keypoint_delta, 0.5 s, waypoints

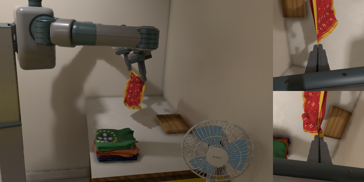R 68 421 1503, 24 97 9, 90 -25 35, 2. L -23 420 1734, 24 97 9, -90 26 -35, 2. Base. Camera 1539, 2 32 95, 100 -5 0

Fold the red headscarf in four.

R552508567500499512488502515 L503509543500498510488500514 B500500500
